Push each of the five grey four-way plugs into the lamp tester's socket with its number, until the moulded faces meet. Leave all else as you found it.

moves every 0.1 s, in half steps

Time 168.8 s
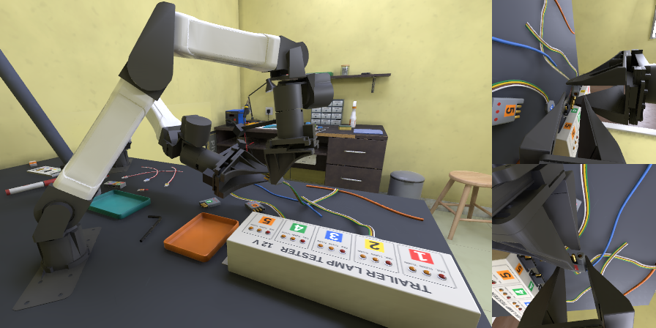C517 R517551376508599486544510590032 L509543378587525458510407464025

R553484477509482481500 L461464571503496507500
R552460474509470481500 L478438592503496507500
R546444476509464481500 L490424604501494508500
R540442481507466482500 L494426613502494510500
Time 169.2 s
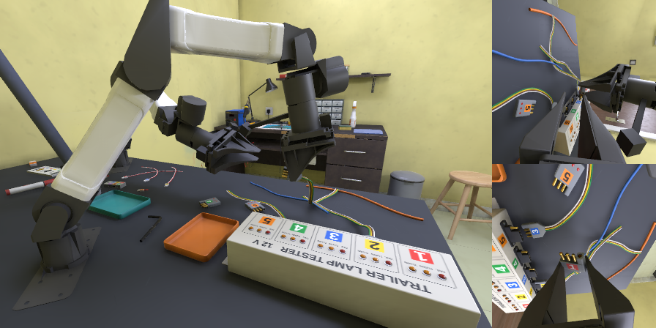C517 R525547371519598493527501596032 L505533395587531461516409462025

R532444484506470482500 L487438617504494514500
R529444486504474483500 L477450619504494516500
R523452484503476486500 L468458620504494516500
R522456484503478486500 L463462618503494516500
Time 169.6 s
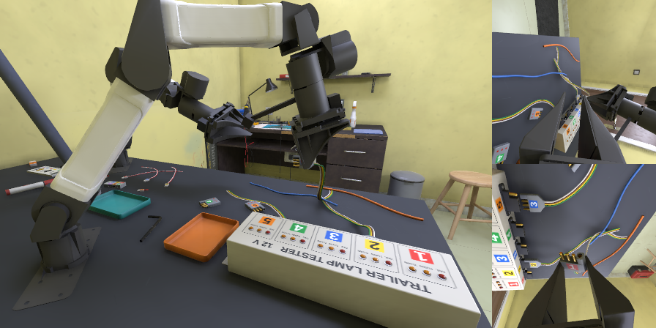C517 R530540369526597498512499599032 L502524415585538465524411461025

R519466483502478488500 L455468615503494516500
R517470484500480489500 L451474604502494514500
R515470485500480489500 L450482591501494513500
R515476485500480489500 L456488575500496511500
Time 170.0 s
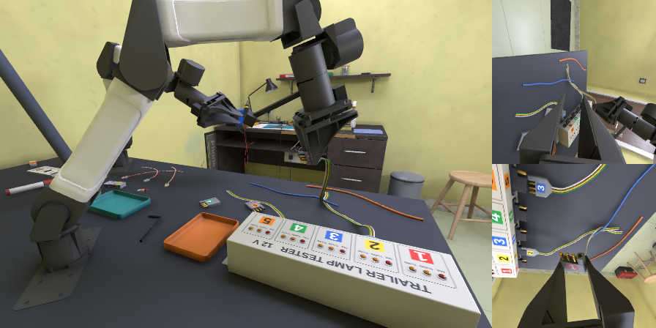C517 R532537366530595502496499600032 L493518436583547469534415461025

R519480479498474490500 L470494547
R523484473496466491500 L485498521
R525492466497460493500
R525506461494458496500
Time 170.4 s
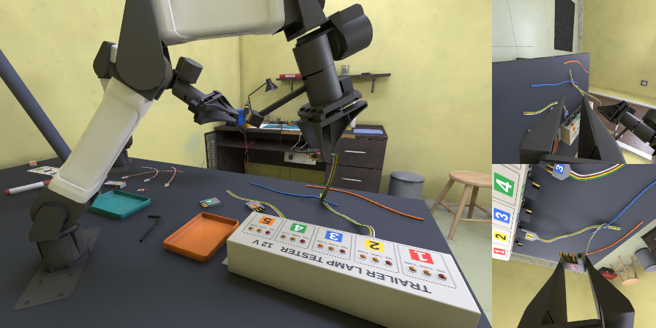C517 R535535361533594506478502597032 L491518440582549470536415461025

R527522460492458497500
R532530463492456497500
R539538464494456496500
R548540464493456494500
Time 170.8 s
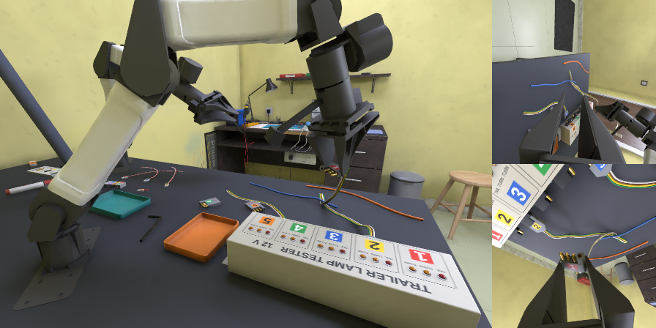C517 R540539354532594510451507587032 L491518440582549470536415461025

R556540463493458490500
R565540464494458485500
R573538462494458481500
R578540463492458477500
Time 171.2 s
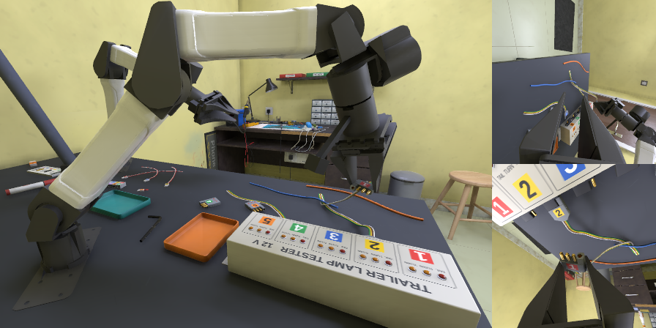C517 R551549347533593516428515568032 L491518440582549470536415461025

R580544464492460475500
R577548465492462475500
R561572470492468486500
R545576472492474492500
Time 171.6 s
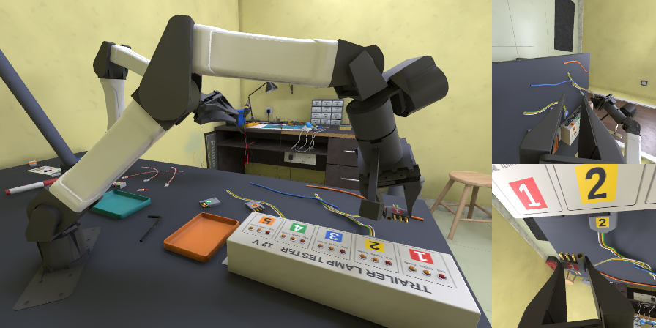C517 R565558341543588520417529548032 L491518440582549470536415461025

R533562480
R522536484498494494500
R513514490
R506506493
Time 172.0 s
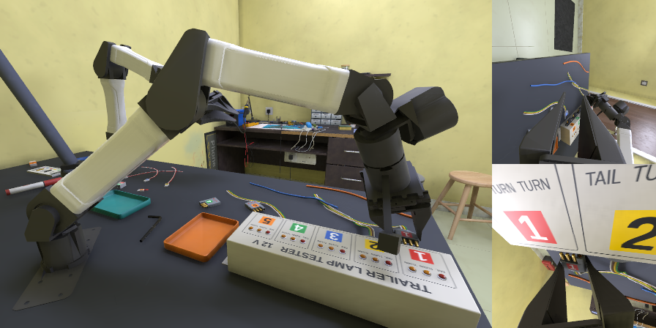C517 R568564338544587520416532544032 L491518440582549470536415461025

R499506494
R495510493
R493512494
R491516495
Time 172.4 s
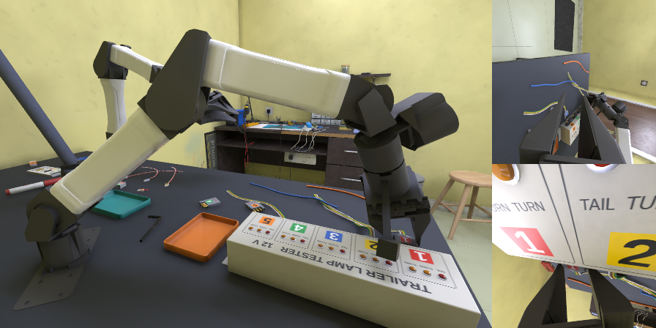C517 R568564337545587520417534544032 L491518440582549470536415461025

R494514496
R493512494
R495508493
R494504492
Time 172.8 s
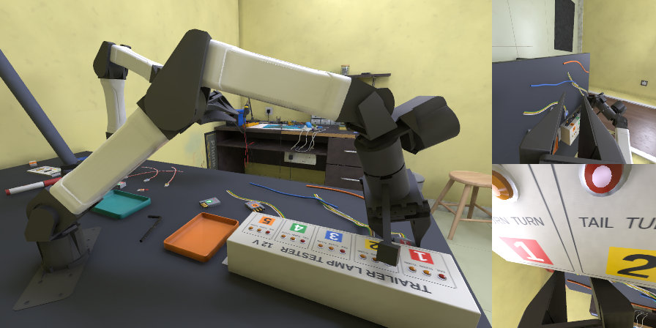C517 R566566337544588520416532544032 L491518440582549470536415461025

hold
hold
hold
R513484495
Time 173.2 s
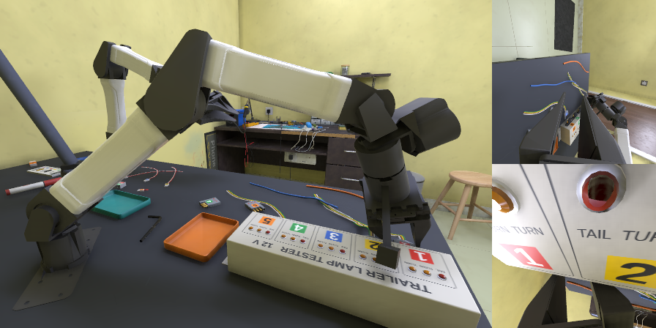C517 R565568336541589520415530544032 L491518440582549470536415461025

R518482492501500491500
R511482489
R501480487499500494500
R498482486
